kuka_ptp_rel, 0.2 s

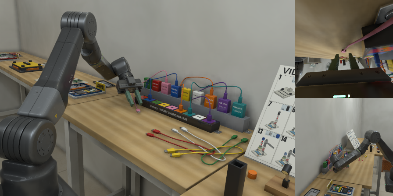R joints -35 55 64 -33 106 -35, 561 138 34, -23 -79 -57, 96 -29 0, 30. Torso joints 304. Base. Camera -130 -672 385, 65 70 -29, 74 -67 4

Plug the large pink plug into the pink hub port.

PTP_REL {A1 0.84, A2 -0.45, A3 2.25, A4 -0.15, A5 -1.75, A6 0.57}
